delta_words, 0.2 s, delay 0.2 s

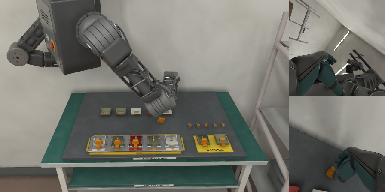R 150 808 1236, 0 100 0, 25 0 97, 17, tips 15 30 125, 24 63 125, 6 63 125, -10 40 66. L -240 355 1173, -25 -90 -37, -97 22 10, 96, tips 15 12 123, 21 -106 124, 4 -106 125, -13 -107 122. Base. Camera 873, 0 54 84, 100 0 0

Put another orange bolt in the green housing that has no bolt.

R down 18 near 1 tipaway 0 open 1t500500500i500500500m500500500r500501499 Lt500500500m500500500 B500500500
